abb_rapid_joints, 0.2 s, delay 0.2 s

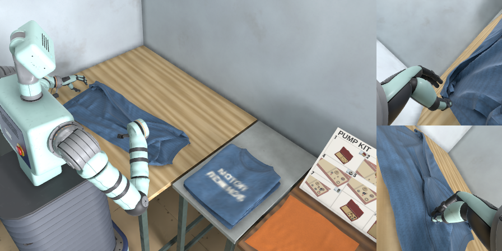R joints 21 29 -32 124 55 -96 43, 396 -88 45, 0 0 -100, 79 61 0, 0, tips 13 36 106, 19 42 106, 6 42 107. L joints -25 59 2 110 35 0 20, 399 433 52, 58 -10 -81, -80 14 -59, 39, tips 12 -13 105, 18 -66 106, 3 -65 105. Torso joints 259. Base. Camera -218 -955 1174, 52 50 -69, 72 -69 5
T_ROB_R: MoveAbsJ [21.0,28.5,-32.3,124.2,54.9,-95.9,43.5], vmax, fine, tool0;
T_ROB_R: g_MoveTo 0.0;
T_ROB_R: Set_thumb [12.9,35.5,105.5];
T_ROB_R: Set_index [19.4,42.4,105.7];
T_ROB_R: Set_middle [5.9,42.0,107.1];
T_ROB_L: MoveAbsJ [-24.5,59.4,1.7,110.2,35.0,0.4,19.8], vmax, fine, tool0;
T_ROB_L: g_MoveTo 39.4;
T_ROB_L: Set_thumb [12.3,-13.4,104.8];
T_ROB_L: Set_index [17.8,-65.7,105.7];
T_ROB_L: Set_middle [3.3,-65.3,105.4];
Set_torso [259.3];
Set_base [0.0,0.0,0.0];

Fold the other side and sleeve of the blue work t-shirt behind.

T_ROB_R: g_MoveTo 0.4;
T_ROB_R: Set_thumb [14.8,59.7,94.4];
T_ROB_R: Set_index [15.9,28.2,99.1];
T_ROB_R: Set_middle [4.3,31.6,100.8];
T_ROB_L: MoveAbsJ [-22.3,56.6,4.2,114.6,37.6,-12.5,23.3], vmax, fine, tool0;
T_ROB_L: g_MoveTo 39.8;
T_ROB_L: Set_thumb [12.5,-13.7,104.8];
T_ROB_L: Set_index [17.7,-65.0,105.7];
